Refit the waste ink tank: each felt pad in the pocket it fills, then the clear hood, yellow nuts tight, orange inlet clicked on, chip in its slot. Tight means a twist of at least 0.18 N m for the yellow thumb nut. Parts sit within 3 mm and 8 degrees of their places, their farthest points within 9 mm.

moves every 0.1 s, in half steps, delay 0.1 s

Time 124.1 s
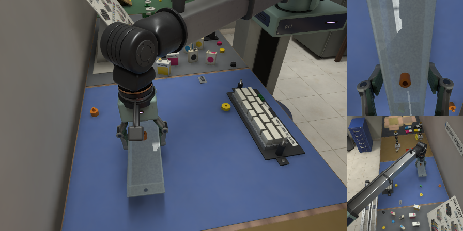C541 R486596341500600500401500488069e502541360

R627484563500496500500
R630494563
R630498563
R631498562499498498500
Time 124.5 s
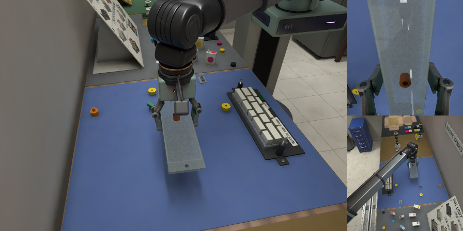C541 R506592350499600500401500486069e521538370

R631500562499496498500
R632500563
R632500563
R632498563502498499500
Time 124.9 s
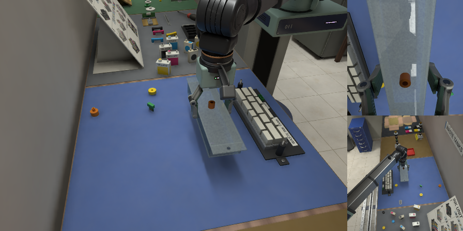C541 R527592360500600500401500485069e540538381

R630498563502496499500
R624502560
R613506556
R589512543500498500500
